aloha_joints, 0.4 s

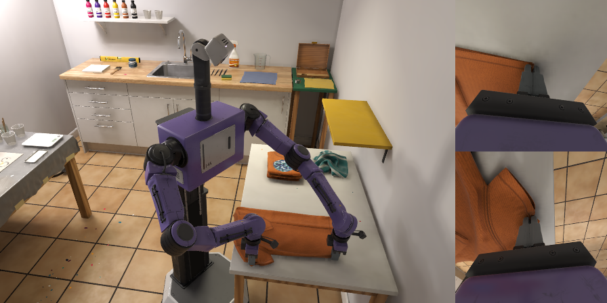R joints 63 30 75 104 34 83 26, 369 -60 14, 1 0 -100, 55 -83 1, 3. L joints 62 16 99 40 -86 -86 -95, 613 197 14, -2 5 -100, 55 -83 -5, 4. Torso joints 839. Base. Camera 877 -767 1094, -57 63 -53, 74 68 0
[1.081, 0.271, 1.732, 0.692, -1.492, -1.507, -1.666, 0.05, 1.106, 0.518, 1.315, 1.818, 0.597, 1.457, 0.446, 0.03, 0.839, 0.000, 0.000, 0.000]

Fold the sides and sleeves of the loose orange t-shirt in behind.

[1.077, 0.271, 1.732, 0.681, -1.491, -1.502, -1.677, 0.06, 1.100, 0.504, 1.313, 1.801, 0.602, 1.457, 0.445, 0.06, 0.838, 0.000, 0.000, 0.000]
